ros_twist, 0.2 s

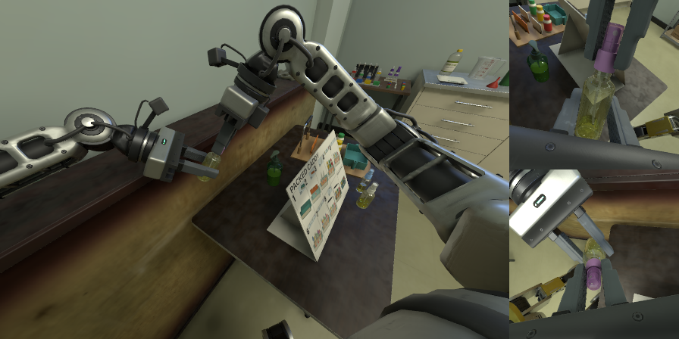R 424 -59 332, 10 51 -86, 83 -52 -21, 19. L 430 -32 276, -12 -84 -53, -99 15 -3, 32. Base. Head -19 41. Camera 120 -27 527, 71 -25 -66, -33 -95 0

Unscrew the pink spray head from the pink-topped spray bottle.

right_twist: {linear: {x: -0.007, y: -0.051, z: 0.085}, angular: {x: 0.00, y: 0.00, z: 0.00}}
right_gripper: {position: 0.000}
left_twist: {linear: {x: 0.000, y: 0.000, z: 0.000}, angular: {x: 0.00, y: 0.00, z: 0.00}}
left_gripper: {position: 0.000}
cmd_vel: {linear: {x: 0.000, y: 0.000}, angular: {z: 0.00}}
head: {pan: 0.00, tilt: 0.00}
